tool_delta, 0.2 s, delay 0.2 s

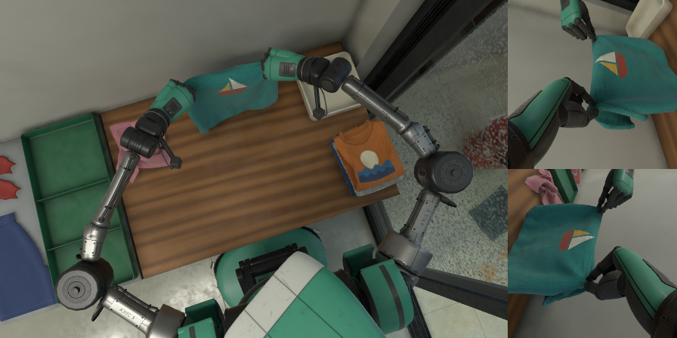R 45 872 434, -20 76 62, -98 -16 -12, 0, tips 15 38 125, 17 52 126, 6 45 63, -10 43 56, -22 42 51. L -195 867 350, -20 76 62, -82 23 -53, 0, tips 16 -48 123, 16 -66 125, 7 -45 63, -10 -43 56, -22 -42 51. Base. Camera 1164, 0 99 17, 100 0 0

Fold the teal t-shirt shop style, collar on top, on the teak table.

R583478499500503499500t502524490i503477490m500500500r500500500l501499501 L582528499499503502501t501485493i502517494m500501501r500500500l501501500 B500500500
